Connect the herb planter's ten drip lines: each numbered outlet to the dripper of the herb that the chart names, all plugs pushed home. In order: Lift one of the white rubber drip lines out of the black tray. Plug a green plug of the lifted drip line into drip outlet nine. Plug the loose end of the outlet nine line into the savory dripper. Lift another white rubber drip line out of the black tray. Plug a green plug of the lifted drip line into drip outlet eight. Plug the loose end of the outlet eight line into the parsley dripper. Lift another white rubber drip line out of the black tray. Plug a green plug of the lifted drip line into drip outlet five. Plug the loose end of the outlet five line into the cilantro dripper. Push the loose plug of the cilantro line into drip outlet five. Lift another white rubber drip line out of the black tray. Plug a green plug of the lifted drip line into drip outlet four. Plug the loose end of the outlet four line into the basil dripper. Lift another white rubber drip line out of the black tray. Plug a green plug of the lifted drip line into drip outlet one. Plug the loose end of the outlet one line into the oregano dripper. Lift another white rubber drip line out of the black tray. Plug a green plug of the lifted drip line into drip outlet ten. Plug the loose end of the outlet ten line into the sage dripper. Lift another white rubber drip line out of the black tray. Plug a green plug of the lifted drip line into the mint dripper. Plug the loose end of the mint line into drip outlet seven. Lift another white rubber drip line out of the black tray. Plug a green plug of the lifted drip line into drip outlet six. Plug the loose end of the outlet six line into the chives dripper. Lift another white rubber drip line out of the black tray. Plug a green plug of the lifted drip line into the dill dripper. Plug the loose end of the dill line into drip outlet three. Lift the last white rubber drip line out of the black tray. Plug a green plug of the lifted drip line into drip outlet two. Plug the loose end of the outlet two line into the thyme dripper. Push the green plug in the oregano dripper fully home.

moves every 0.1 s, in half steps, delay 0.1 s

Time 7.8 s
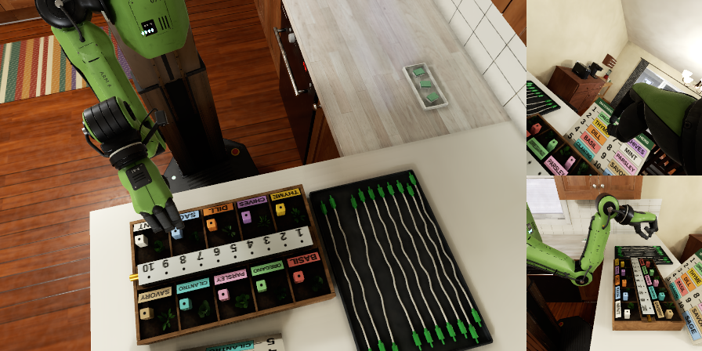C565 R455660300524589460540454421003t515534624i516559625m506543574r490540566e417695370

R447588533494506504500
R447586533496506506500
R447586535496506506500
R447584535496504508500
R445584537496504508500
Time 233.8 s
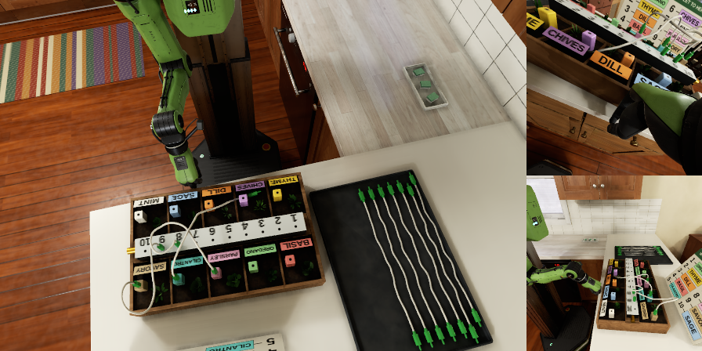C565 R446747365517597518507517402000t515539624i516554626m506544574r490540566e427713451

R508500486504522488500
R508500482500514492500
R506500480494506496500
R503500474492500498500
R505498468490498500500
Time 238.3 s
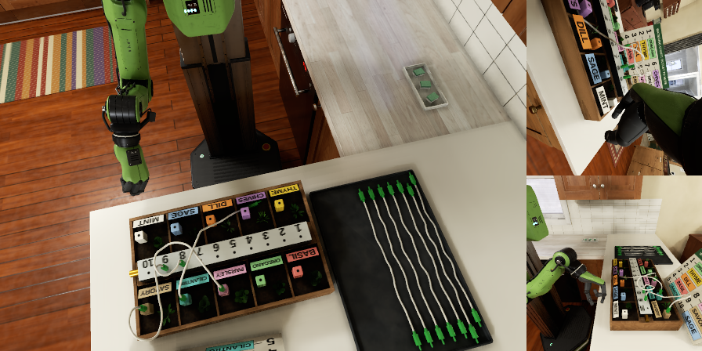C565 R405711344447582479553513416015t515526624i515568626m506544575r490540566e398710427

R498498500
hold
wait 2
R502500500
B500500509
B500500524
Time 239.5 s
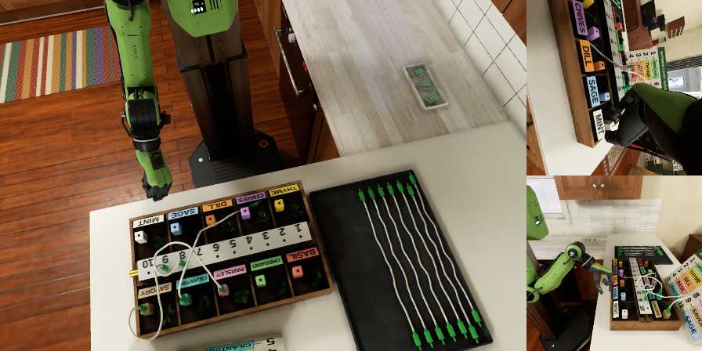C565 R429710337452582470568513428015t515526624i515568626m506544575r490540566e408710416

B500500561
B500500550
R498498502 B500500534
B500500516
hold
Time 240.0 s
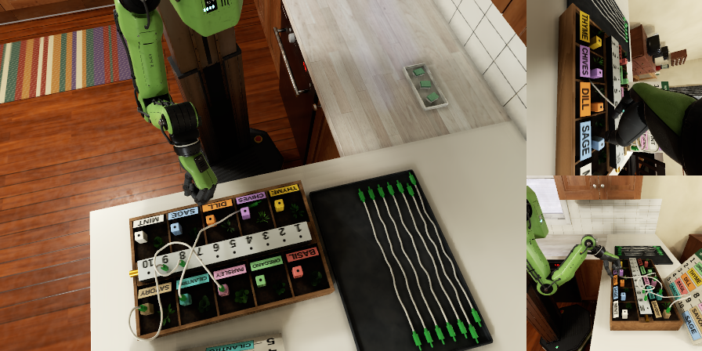C565 R453710334457582462579514441015t515526624i515568626m506544575r490540566e417710409

R498500502
R498500502
hold
hold
R501488478494500498500
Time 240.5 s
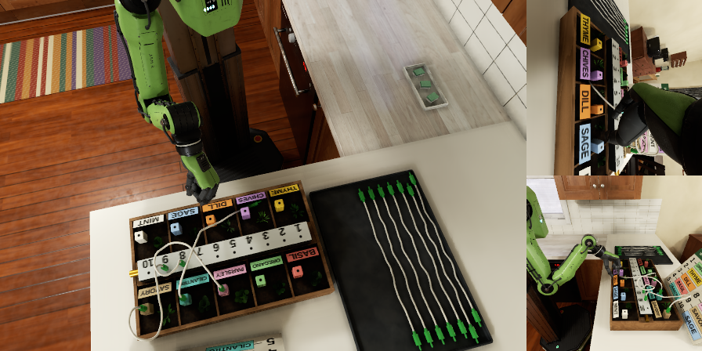C565 R453710334457582462579514441015t515526624i515568626m506544575r490540566e417710409

R503474456488502496500
R503462440484504496500
R502458432482504496500
R502460426482502496500
R502466422484502498500
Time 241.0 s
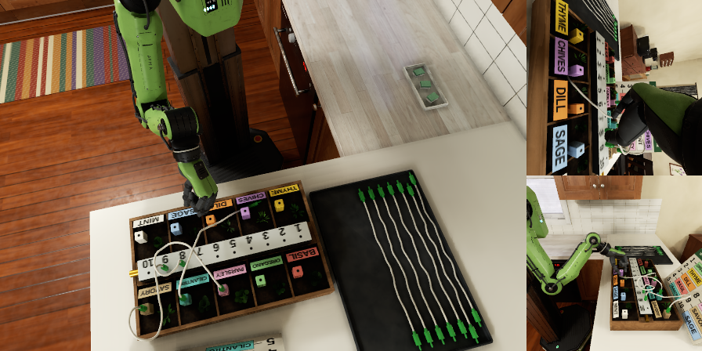C565 R453702320459578453578504438015t515526624i515568626m506544575r490540566e417706398

R500476418488504500500
R500486414492504502500
R498492414494504502500
R496498416496504502500
R492508422498504502500
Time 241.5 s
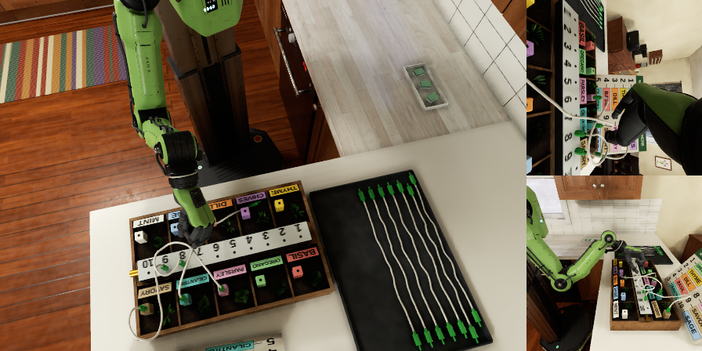C565 R453697298456574448576500435015t515526624i515568626m506544575r490540566e420699385

R490516430498502502500
R489526442498502502500
R489532452
R491538464
R493538472
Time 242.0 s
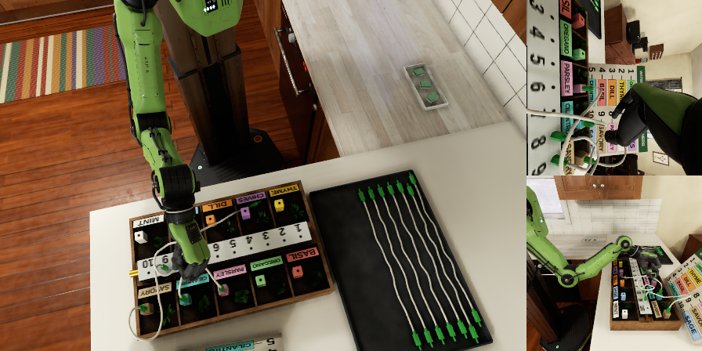C565 R450703282453572449574500433015t515526624i515568626m506544575r490540566e422695380

R496540480
R498540484
R500538490
R500536492
R500532494
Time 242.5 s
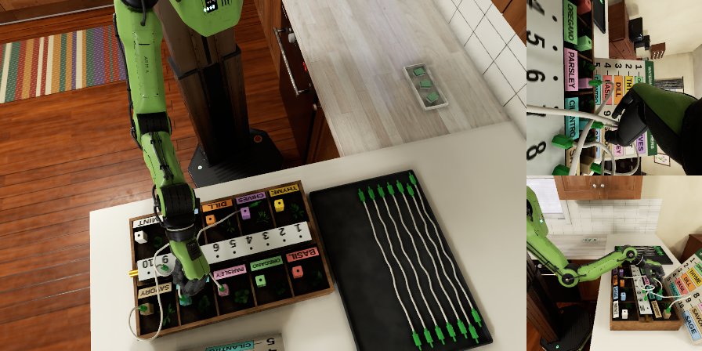C565 R449713277454572449574500433015t515526624i515568626m506544575r490540566e422695380

R500526496500498500500
R500516498
hold
hold
Rr500500501
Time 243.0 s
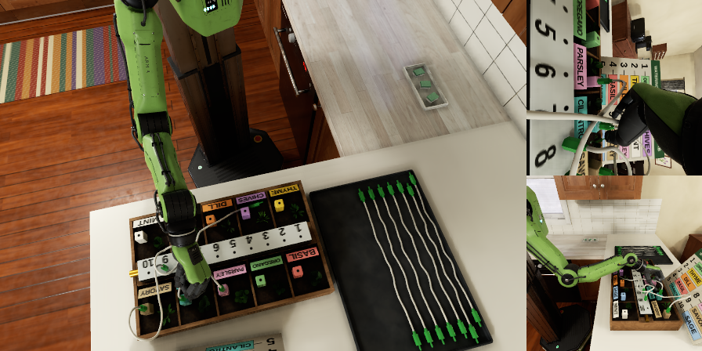C565 R449718276454572448575500434015t515526624i515568626m506544575r490540566e422696380

hold
hold
hold
hold
hold
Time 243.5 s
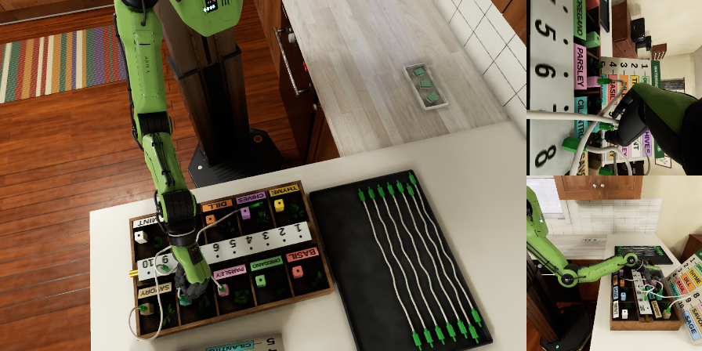C565 R449718276454572448575500434015t515526624i515568626m506544575r490540566e422696381

R502500498
hold
hold
hold
R498506494
R496512490500502498500
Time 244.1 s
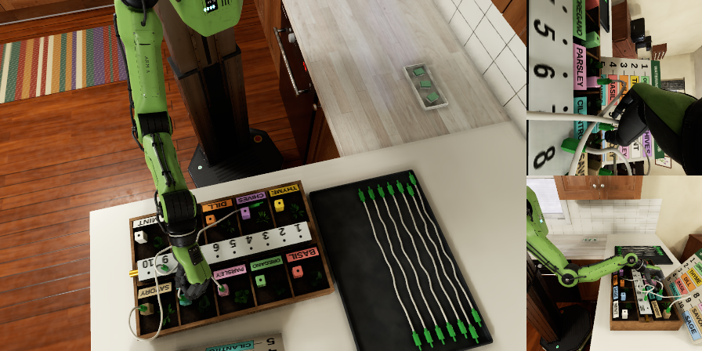C565 R449718276454572448575500434015t515526624i515568626m506544575r490540566e423695380

R494514486
R494516486502502500500
R494516488502502500500
R494514490r500501501
R496508492
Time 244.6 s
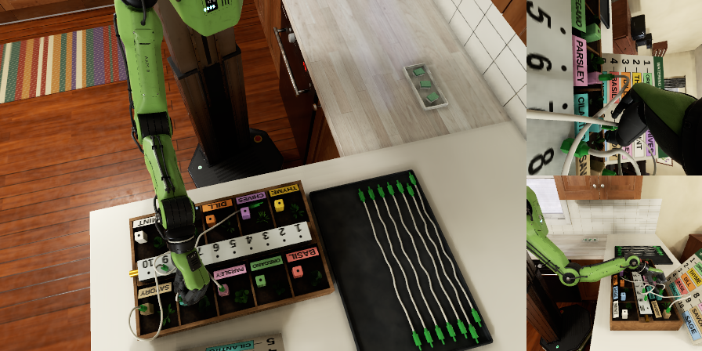C565 R447722273454573450574500432015t515526624i515568626m506544575r490540565e423694379

R498504496
hold
hold
Rr500500502
Rt500504500i500495500r500500501
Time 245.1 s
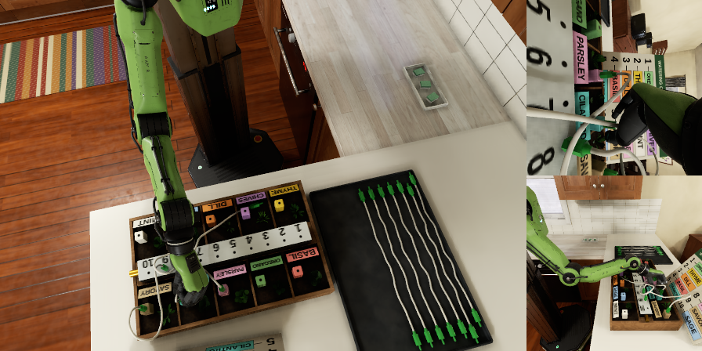C565 R447722272454573450574500432015t515526624i515568626m506544575r490541565e423694378

Rt500505500i500494500
Ri500494500
Rt500504500i500494500r500500501
Rt500504500i500494500
Ri501494500
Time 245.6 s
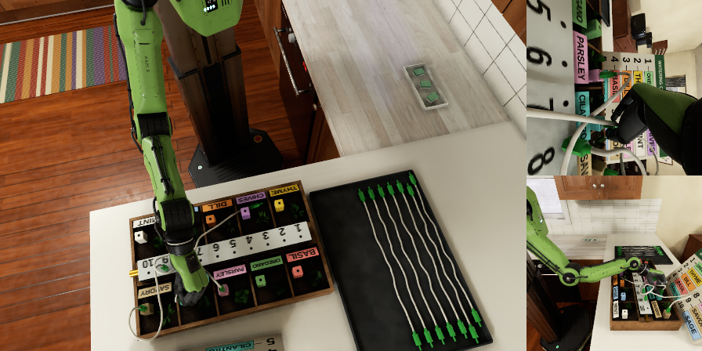C565 R447722272454573450574500432006t515531624i515561626m506544575r490540565e423694378

Rt500504500i500498499
Rt500504500i500499499
Rt500501500i501495499
Rt500505498i501490498m500500498r500500499
Rt501509497i502486496m500500497r500500497
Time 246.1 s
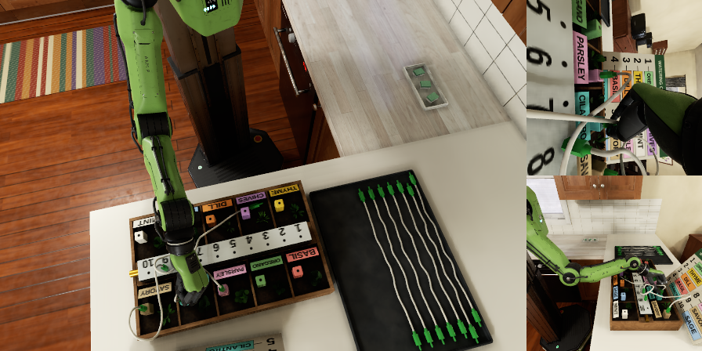C565 R447722272454573450574500432003t515534625i516559626m506544575r490540565e423694378

Rt501511496i502485495m500500497
Rm500500497r500500497
Rm500500497r500500497
Rm500500497
Rm500500497r500501497
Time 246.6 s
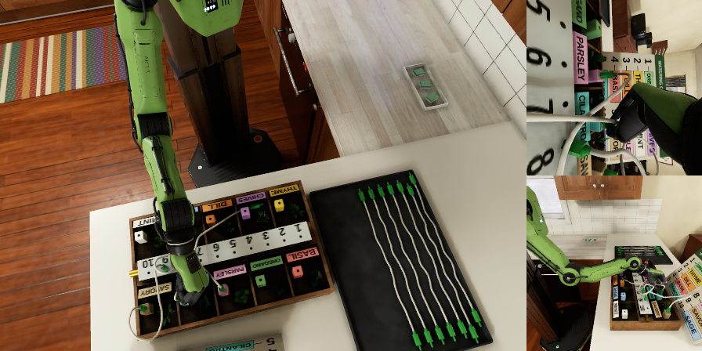C565 R447722272454573450574500432001t515534624i516556626m507544570r490540560e423694378

hold
Rm500500497r500501497
hold
hold
Rm500500497r500501499
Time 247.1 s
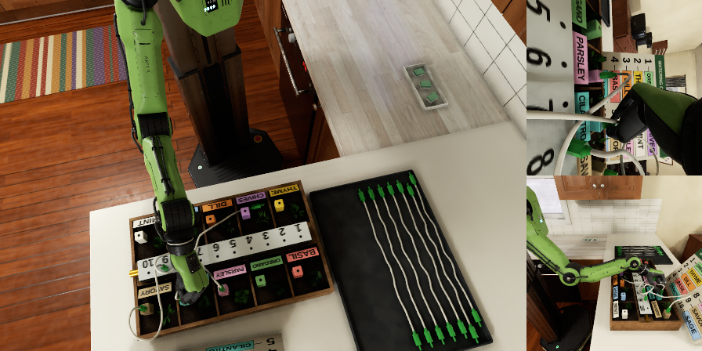C565 R447722272454573450574500432001t515534624i516556626m507544566r490542557e423694378

hold
hold
R498506502t502519494i504480492m500501500r500500501
R496512506t503528488i506471485
Rt503530487i506469484m500501500
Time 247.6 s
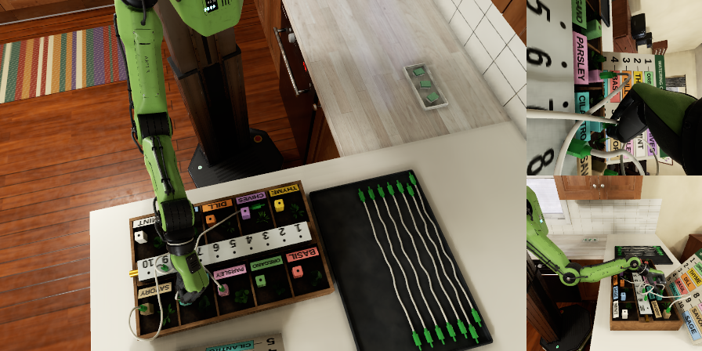C565 R447722273454573449574500432001t515534624i516556626m507545564r490543556e423694379

Rm500500499r500501500
R496510500r500501499
hold
Rt502527488i506469484
hold
hold
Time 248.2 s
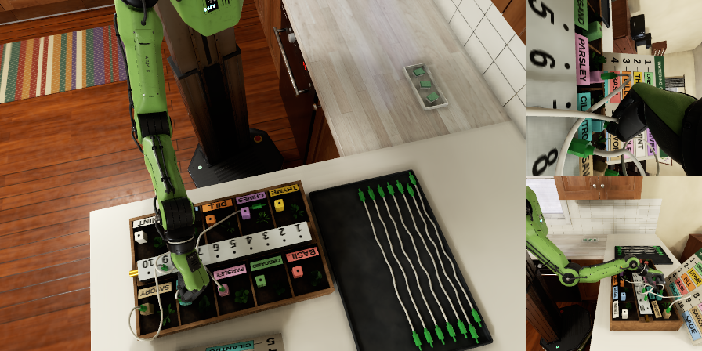C565 R447722273454573449574499433000t516538623i516555626m507545563r490543556e423695379

Rt503527487i507468483
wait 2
R498510502
R500510504502500500500
R498514504
R496520504
R496522502
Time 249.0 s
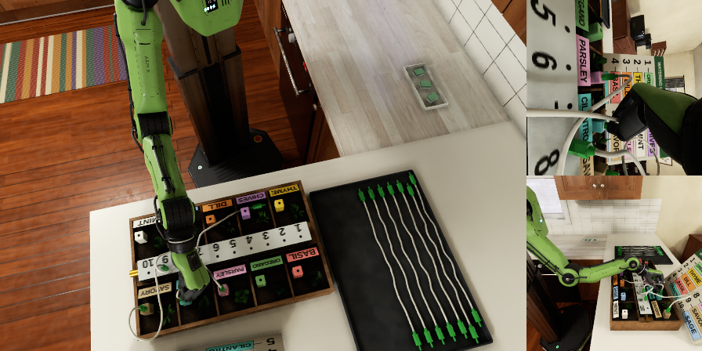C565 R447723274455573449574499433000t516539623i516555626m507545563r490543556e423695380

R494522502
R490516496t502522489
hold
R490512496t499503500i501493498m500499510r500497509
R494510496t501513495i504483492m500499508r500497507
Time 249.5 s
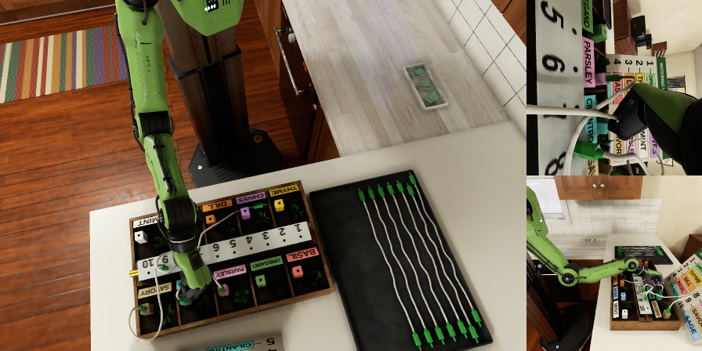C565 R448725274455573449574499433000t516543622i517552625m507544565r490543557e423695380

R496498496t503524489i506472485m500500503r500499503
R498486496t503525488i506471484m500500497r500501498
R498484496
Rm500500497r500501497
Rt502524488m500500497
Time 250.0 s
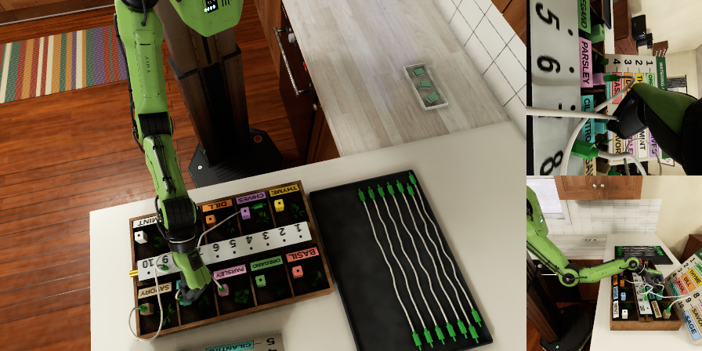C565 R448723274454574450574500433000t517543622i517551625m507544567r490542559e423695380

Rm500500497r500501497
Rm500500497
Rm500501498
R498498496m500501498
hold
Rt502523489i505472485
Rt502522490i505474486
Rt502521490i505475486
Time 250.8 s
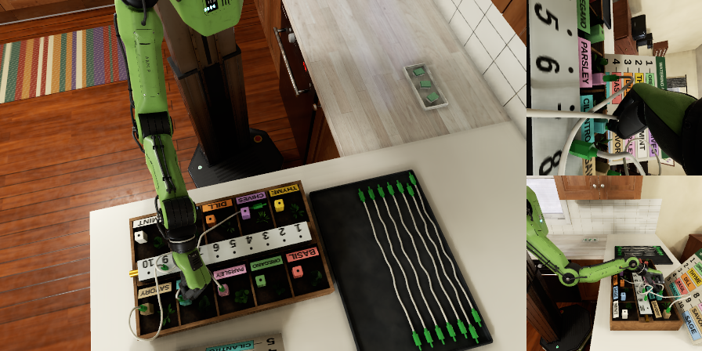C565 R448723274454574450574500433000t517543622i517551625m507545563r490543556e423695380

Rt501513494i503484491m500499502r500499502
Rt499497500i500501498m500500506r500498506
Rt499486502i499513501m500499509r500497507
R498498498t498484502i498514501r500498507
Rt498483502i498513501m499499505r500500507
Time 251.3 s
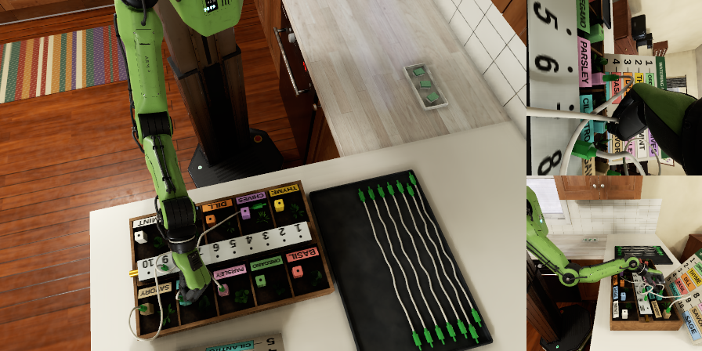C565 R448723274454573450574500433004t515533624i516561625m507544571r490540562e423695379

Rt499493500i499506500m499500502r500501506
Rt500499500i500502500m500500502
Rm500500501r500501503
hold
hold
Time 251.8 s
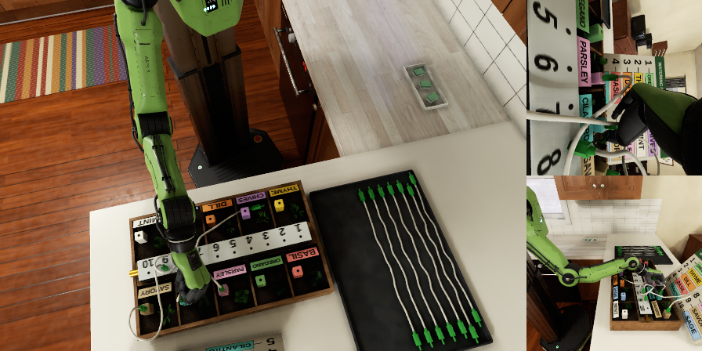C565 R448723274454573450574500433013t515527624i515566625m506544574r490541568e423695380

Rr499500501
R502500500r499500500
R506492506
R512482510
R512470512502500500500r500500499
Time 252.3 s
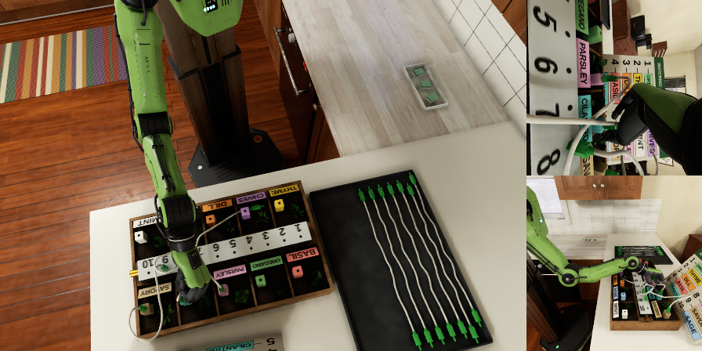C565 R449721275455574450574500433013t515527624i515566625m506544574r489541568e423695380

R510458512500500500500r501500499
R506446512
R502438514500502500500
R504430522
R507430536
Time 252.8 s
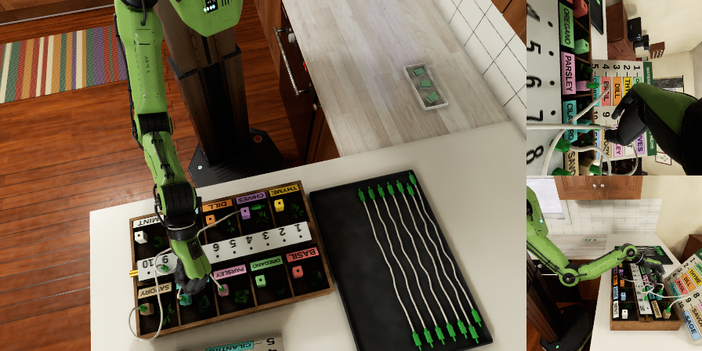C565 R450706279454573450574500432013t515527624i515566625m506544574r490541567e423694379

R513440558
R518456576502498498500
R526476587506496494500
R532492591510498492500
R534504589514498490500
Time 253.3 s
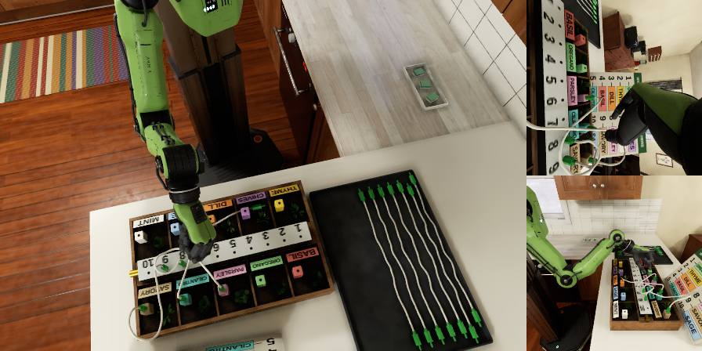C565 R456697298459577451575499434013t515527624i515566625m506544574r490541567e424699385

R536510587516500488500
R536518585518500486500
R536528579518500486500
R535540565518502486500
R535550551518502486500
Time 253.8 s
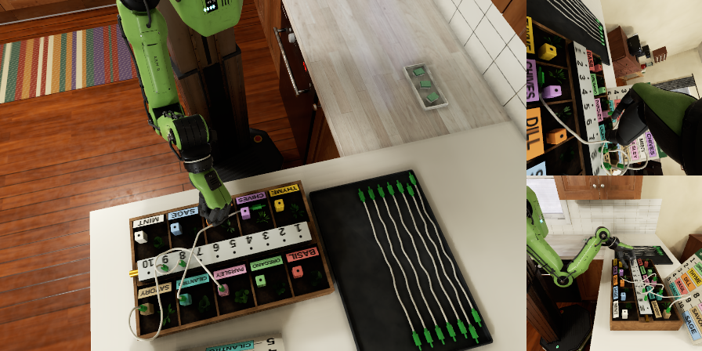C565 R466703320469587463575499434013t515527624i515566625m506544574r490541567e430706397

R535556541518502488500
R533554535516502488500
R527544529512502490500
R521532524508502492500
R512516514506502496500
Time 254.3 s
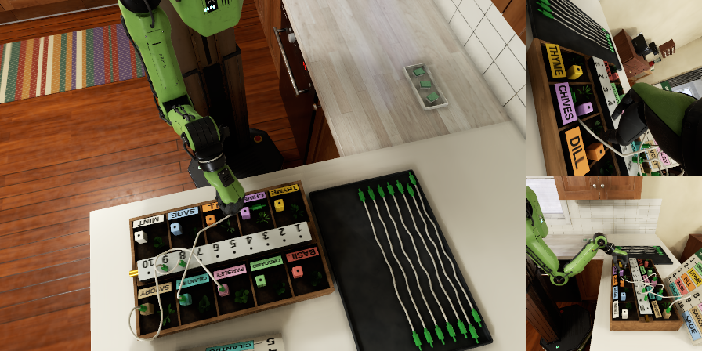C565 R474715329477594474573499432013t515527624i515566625m506544574r490541567e434709407

R504506504
R500500500500500500500
R500500500
hold
hold
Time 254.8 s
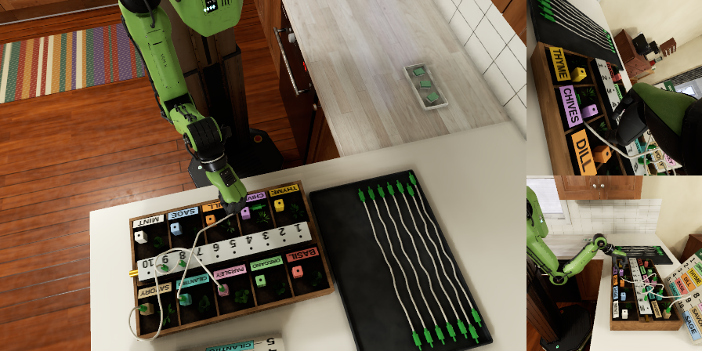C565 R474716329478594475573499432013t515527624i515566625m506544574r490541567e434709407

hold
hold
R496516496504508498500t500501500i500499500r500500499
R492534494506514494500t501509498i501492498m500500499r500500498
R488542494508518492500t500503500i500497500m500499500r500500499
R486542494508518494500t501507498i501494498m500500499
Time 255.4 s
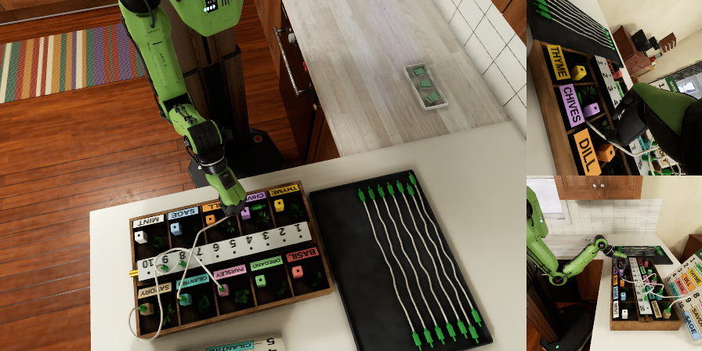C565 R473721329479596479569500427007t515531624i516563625m506544574r490541565e432710408

R486540494506514494500t501515495i502485495m500500497r500500498
R488538496502510496500t500501500i500498500m500501500r500500501
R492532496500506498500t501508498i501492498m500500499r500500499
R494524496t499492503i498508503m500500502r500500501
R498516498t500493502i499507502r500500501
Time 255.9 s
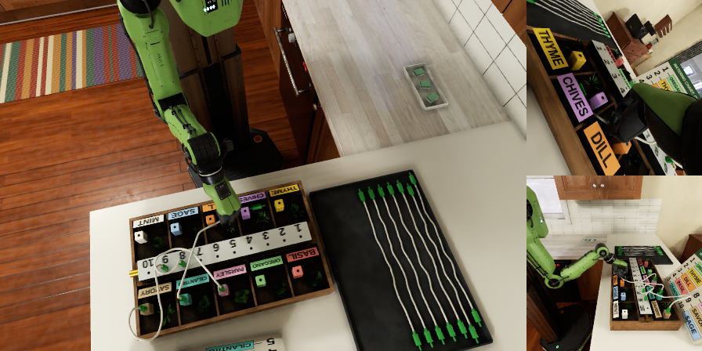C565 R470730328481597485561500421000t516539622i517554623m506544573r490541565e428711410

Rt499492503
Ri498510503m500500501
Ri498511503
Rt500498500i498512503
Ri498514503
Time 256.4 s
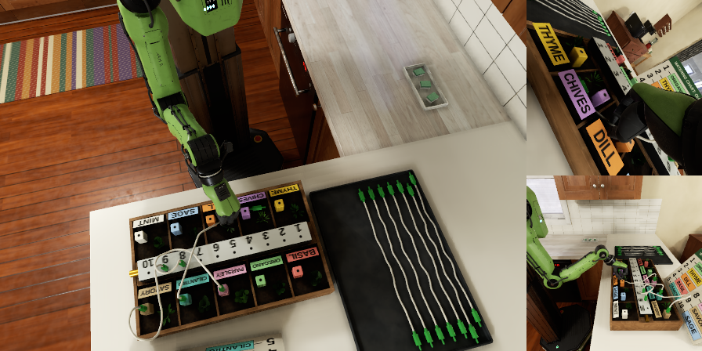C565 R470731328481597485561499421001t515533624i516555623m506543574r490540566e427711410

Rt500497500i498515503
Rt500504501i499504503
R500502496i499502502
R500502498t500504500i500501502
Rt500507500i500498501
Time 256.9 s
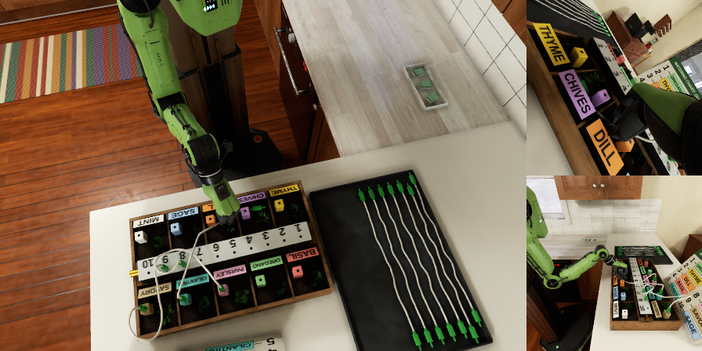C565 R470731328481597484561499421000t515536625i516555625m506543574r490540566e427711410

Rt500506500i500498501
Rt500505500i500497501
Rt500507499i501496499
Rt500507499i501495499
Rt501506498
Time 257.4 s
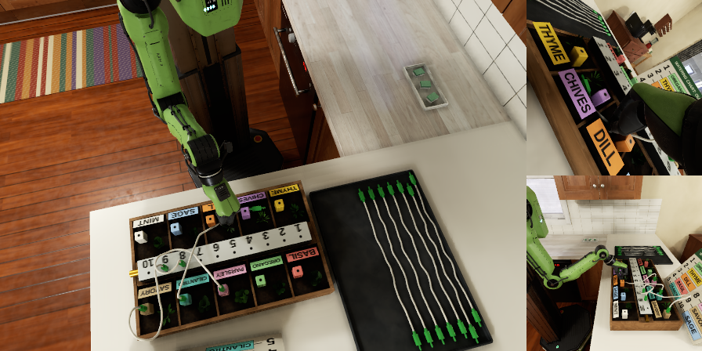C565 R470731328481597485561500421000t515540626i517551626m506543574r490540566e427711411

Rt501511496i501491497m500500498r500500498
Rt501515495i502487495m500500497r500500497
Rt501515495m500500497
Rm500500497r500500497
Rt502514495m500500497r500500497
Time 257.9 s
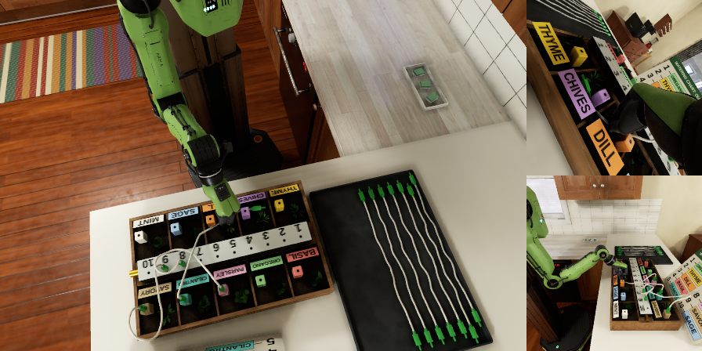C565 R470731328481597485561500421000t514542625i517551626m506544571r490541563e427711411

R500496500m500500497
R504486500m500500497r500500497
R506474500m500500497
R508468500m500500497r500501497
R508464500m500500497r500501497
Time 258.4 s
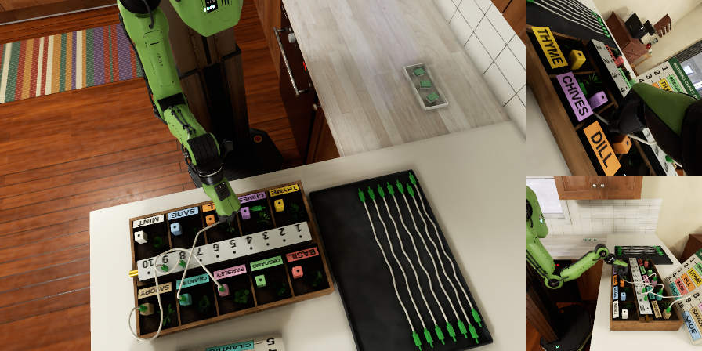C565 R471728328481597485561499421000t514542625i517552626m506544567r490541559e429710409

R506460500500500500500m500500497
R504458502m500501498r499501498
R502454502t501505498i501495498m500501500r499501500
R502454502t501503498i501497499m500500503r500500503
R500454504m500499505r500499505
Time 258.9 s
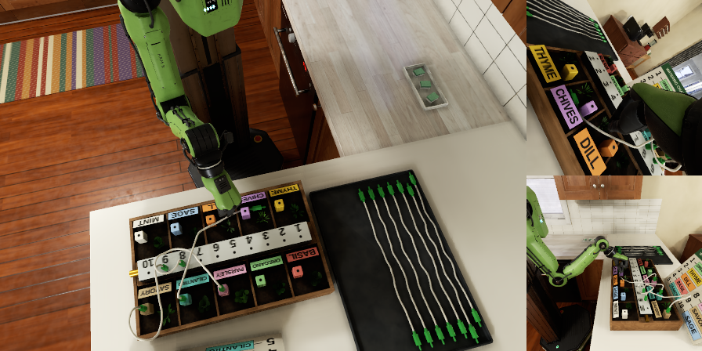C565 R472717328481597485561499421000t514542625i517552626m506545564r489542556e432708404

R500454504t501505498i501495499
R500460504m500500502
R500470504
R500484504
Rt501505498i501497499
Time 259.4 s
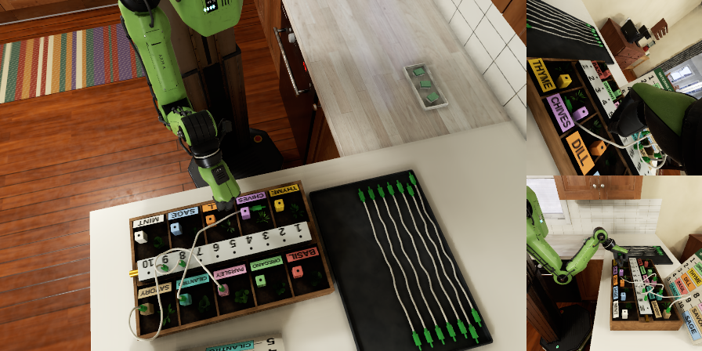C565 R472707329481597485561499421000t514541625i517551626m506544568r490541561e434707400

Ri500498499m500500501
Rt500504498r500500501
Rt500503499i499501500m500500502r500499502
Rt500503499i500502500m500500503r500499503
hold
Rm500500502
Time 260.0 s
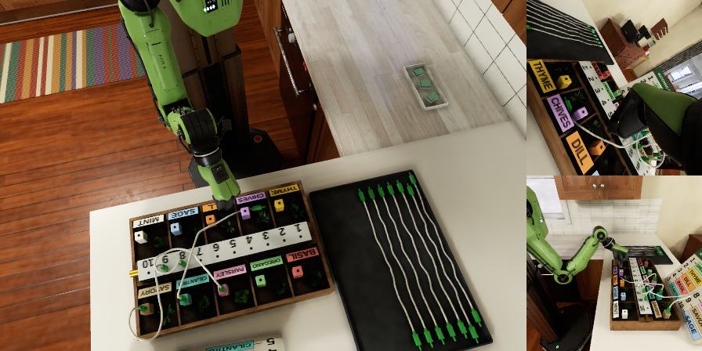C565 R472706329481597485561500421000t514539625i518550625m506544572r490540564e435707400

hold
Rr500500501
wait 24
Rt500503498
hold
Ri500502500
Rt501506498i501500499m500500499r500500499
Rm500500498r500501498
R494506494498498504500t501504499i501502500
R484516486492494508500t500498500i499508501m500500501r501500500
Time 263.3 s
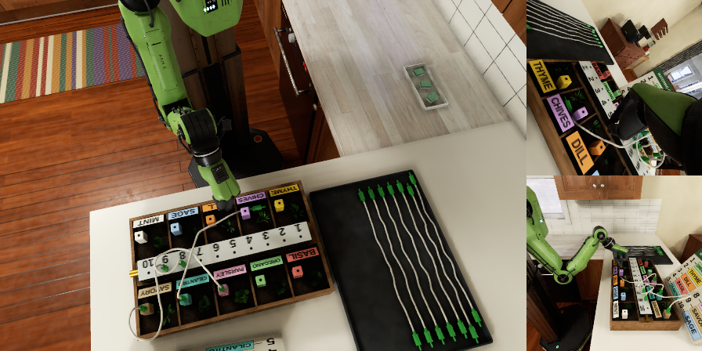C565 R471707329480597484561500421000t514539624i519549625m506544571r490541563e434707400

R473526477488490512500t500491500i498516502m500500503r500499502
R465532471484486518500t500489500i498518502r500499503
R461538469482484518500t500492500i497515501m500500502
R463540473484488516500t500497500i498509499
R467540477488492512500i499505499
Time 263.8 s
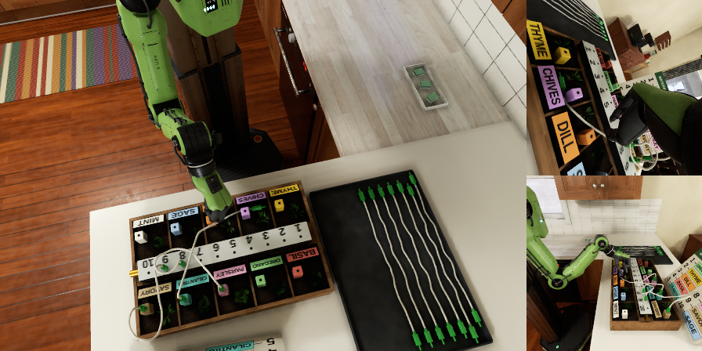C565 R462715321469590469570500428010t514529624i516564628m506544574r490540566e424708403

R478538481t501501500i500500497
R486534486498500502500
R490530490
R490526490498500502500t500501500
R490522490
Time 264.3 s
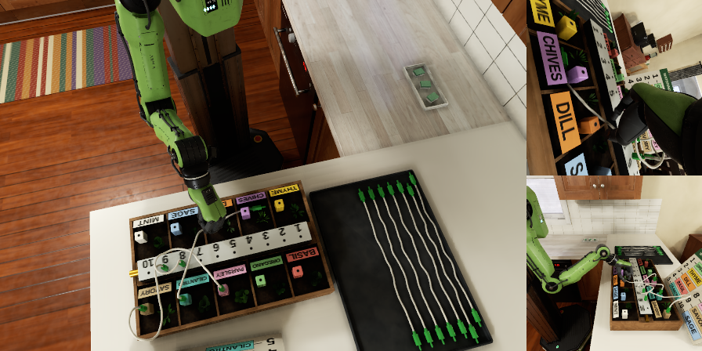C565 R458724317466588466571500429009t515530624i516564625m506544574r490540566e419709405

R492516494t500501501
R496508498500502500500
R500502500
hold
R502500500500500500500
Rt500506500i500498501
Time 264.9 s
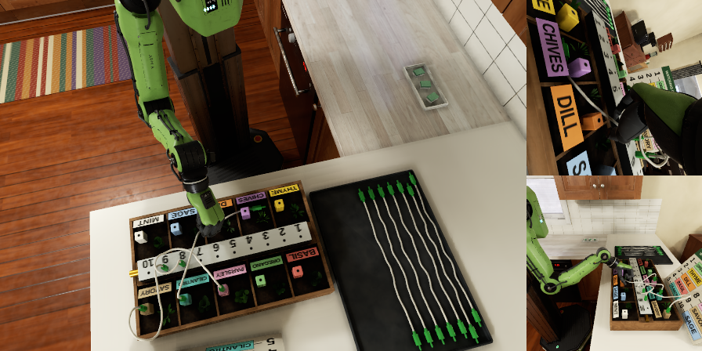C565 R457726317465588466570500429008t515531625i516564625m506544574r490540566e418709405

hold
Ri500496500
Rt500506500i500494500
Rt500505500i500494500
Rt500505500i501495500
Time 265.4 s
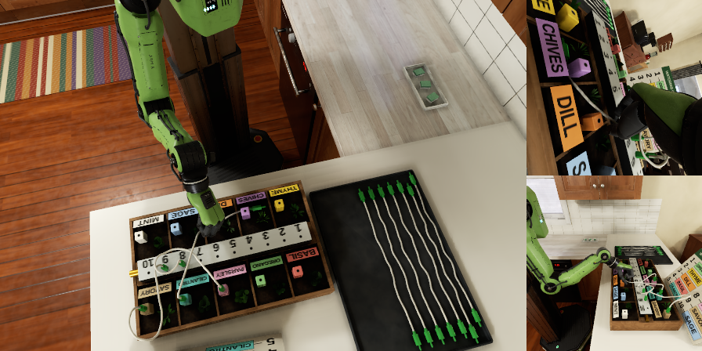C565 R457726316466588466570500429000t515539625i516558626m506544574r490540566e418709405

Rt500504499i501494499
Rt500505498i501495498
Rt500509497i501492497m500500497r500500498
Rt501511496i502489496r500500497
Rm500500497
